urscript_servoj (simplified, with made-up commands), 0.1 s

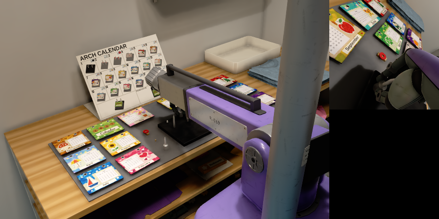R joints 11 81 177 -38 -80 91, 691 -242 48, 1 0 -100, -11 -99 0, 9, tips 14 36 121, 23 61 122, 6 60 122, -7 28 64, -16 31 56. Torso joints 687. Base. Camera -244 536 785, 69 -51 -51, -63 -78 -6
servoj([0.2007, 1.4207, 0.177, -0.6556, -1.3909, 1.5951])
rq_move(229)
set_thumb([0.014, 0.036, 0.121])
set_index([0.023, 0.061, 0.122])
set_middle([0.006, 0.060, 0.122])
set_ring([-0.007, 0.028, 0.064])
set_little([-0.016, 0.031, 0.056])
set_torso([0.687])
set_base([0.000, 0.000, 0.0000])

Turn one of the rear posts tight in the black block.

servoj([0.1937, 1.4270, 0.202, -0.6503, -1.5255, 1.7460])
rq_move(255)
set_thumb([0.018, 0.052, 0.115])
set_index([0.022, 0.054, 0.120])
set_middle([0.006, 0.053, 0.119])
set_ring([-0.008, 0.028, 0.063])
set_little([-0.016, 0.031, 0.057])
